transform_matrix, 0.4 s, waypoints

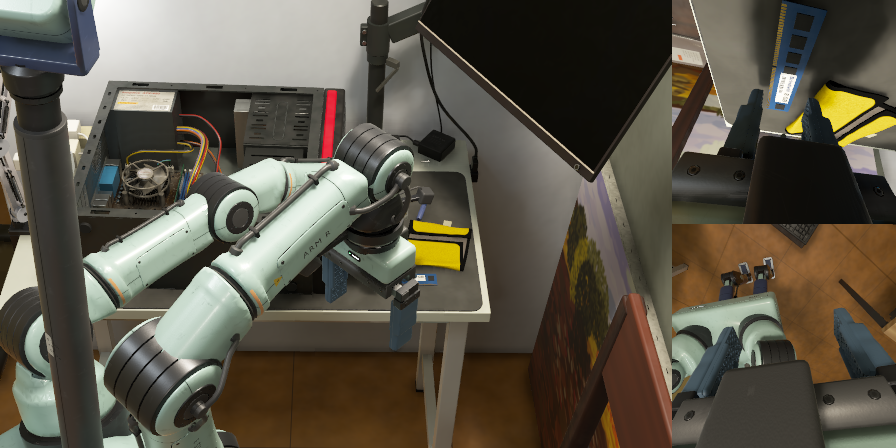R 185 -241 505, 0 0 -100, 0 -100 0, 94. L 647 84 43, 29 -28 -91, 70 72 0, 41. Camera -447 -811 1411, 53 52 -67, 71 -71 1
right matrix: 1.000 -0.001 0.002 0.185 -0.001 -1.000 0.000 -0.241 0.002 0.000 -1.000 0.505; gripper: 0.094
left matrix: -0.657 0.696 0.291 0.647 0.637 0.718 -0.281 0.084 -0.404 0.000 -0.915 0.043; gripper: 0.041

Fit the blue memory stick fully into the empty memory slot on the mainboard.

left matrix: -0.656 0.695 0.293 0.646 0.636 0.719 -0.281 0.083 -0.406 0.002 -0.914 0.020
